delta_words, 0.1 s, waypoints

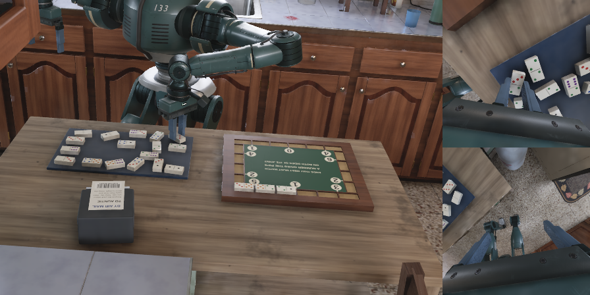R -505 585 1592, 0 100 0, -88 0 48, 110. L -78 761 1388, -1 100 1, -68 0 -73, 24. Base. Camera 1647, 3 50 87, 100 -7 0

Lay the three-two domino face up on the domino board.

R up 1 L right 37 up 29 near 40 cw 10 tipright 1 close 9 B500500500
